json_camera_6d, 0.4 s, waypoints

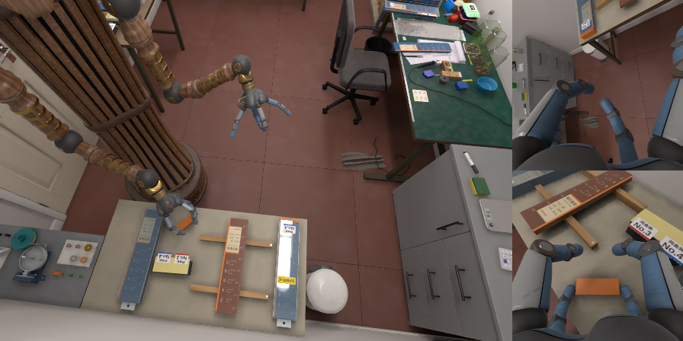R -327 256 1201, 53 78 33, -82 38 42, 119, tips 0 -50 179, 50 0 179, 0 89 179, -87 0 179. L 31 -205 1186, 32 84 43, -91 40 -11, 195, tips 0 147 156, 22 0 179, 0 -139 162, -22 0 179. Base. Camera 1262, 0 -43 -90
{"right": {"position": [-0.327, 0.256, 1.201], "rotation": [-0.203, 0.496, -0.844, -0.825, 0.378, 0.421], "gripper": 0.119, "thumb": [0.000, -0.050, 0.179], "index": [0.050, 0.000, 0.179], "middle": [0.000, 0.089, 0.179], "ring": [-0.087, 0.000, 0.179]}, "left": {"position": [0.031, -0.205, 1.186], "rotation": [0.262, 0.354, -0.898, -0.909, 0.403, -0.106], "gripper": 0.195, "thumb": [0.000, 0.147, 0.156], "index": [0.022, 0.000, 0.179], "middle": [0.000, -0.139, 0.162], "ring": [-0.022, 0.000, 0.179]}, "base": [0.000, 0.000, 0.000]}

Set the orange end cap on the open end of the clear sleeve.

{"right": {"position": [-0.328, 0.257, 1.202], "rotation": [-0.205, 0.497, -0.843, -0.822, 0.380, 0.424], "gripper": 0.095, "thumb": [0.000, -0.050, 0.179], "index": [0.050, 0.000, 0.179], "middle": [0.000, 0.073, 0.180], "ring": [-0.063, 0.001, 0.179]}, "left": {"position": [0.030, -0.204, 1.186], "rotation": [0.261, 0.354, -0.898, -0.909, 0.403, -0.106], "gripper": 0.195, "thumb": [0.000, 0.147, 0.156], "index": [0.022, 0.000, 0.179], "middle": [0.000, -0.138, 0.162], "ring": [-0.023, 0.000, 0.179]}, "base": [0.000, 0.000, 0.000]}
